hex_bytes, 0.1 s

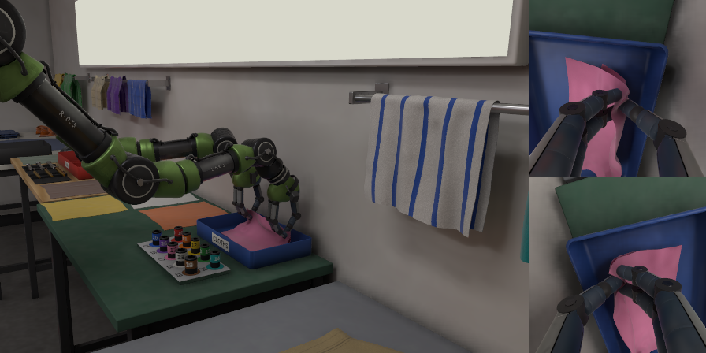R 56 424 1266, 5 100 2, -90 5 -43, 0, tips 0 -3 145, 12 7 147, -12 7 147. L -47 424 1426, 4 100 3, 84 -5 54, 0, tips 0 9 145, 12 -3 147, -12 -3 147. Base. Camera 487, 0 21 98, 100 0 0

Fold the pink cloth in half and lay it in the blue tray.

8017F27928377F37FDFFF8008008008008008008008008007FE8057977D67FE801FFF800800800800800800800800800800800800
